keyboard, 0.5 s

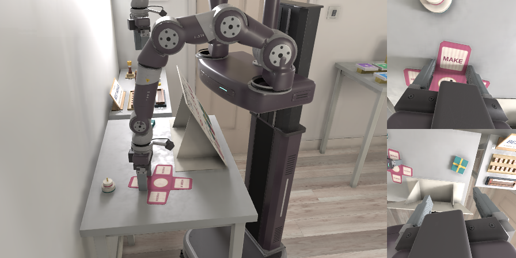R -197 296 1203, 0 100 0, -41 0 91, 94. L -161 651 847, 0 100 0, 4 0 100, 72. Base. Camera 663, 0 47 88, 100 -1 0

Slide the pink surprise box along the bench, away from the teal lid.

R> d2 f20 s28 k2 q6 j1 x35 L> a3 r7 s18 q3 x2
